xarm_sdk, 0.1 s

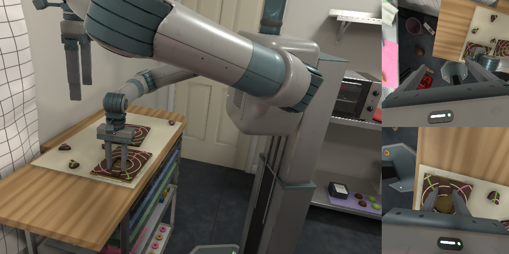R 521 -100 42, 0 0 -100, 96 -28 0, 45. L 586 105 413, 0 0 -100, 0 -100 0, 128. Base. Camera 421 842 634, -17 -90 -40, -99 14 10
right.set_servo_cartesian([521.4, -100.0, 42.0, -179.8, 0.2, 73.8])
right.set_gripper_position(302)
left.set_servo_cartesian([585.6, 105.2, 412.6, -180.0, 0.1, 0.1])
left.set_gripper_position(850)
base.move(0.0, 0.0, 0.0)

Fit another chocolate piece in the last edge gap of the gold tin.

right.set_servo_cartesian([521.6, -98.9, 38.0, -179.9, 0.2, 73.7])
right.set_gripper_position(276)
left.set_servo_cartesian([585.7, 105.3, 412.5, -180.0, 0.1, 0.1])
